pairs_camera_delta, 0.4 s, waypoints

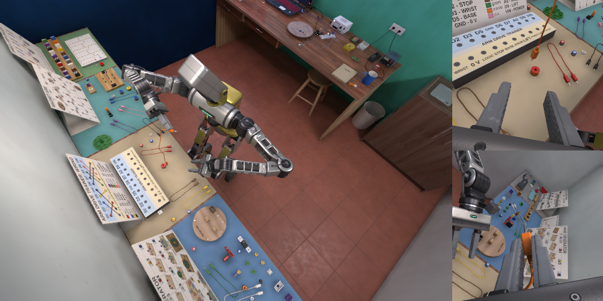R -246 -99 894, 55 84 -1, -15 9 -98, 11. L -182 84 1109, -87 6 49, 21 -86 47, 40. Base. Camera 1245, 8 -46 -88

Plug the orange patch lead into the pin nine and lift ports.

R: position x=+0 y=+0 z=+0 grip=-11 | L: position x=+0 y=+0 z=+0 rotation rx=+0.0 ry=+0.0 rz=+0.0 | base forward=+13 left=-1 turn_left=-10.6
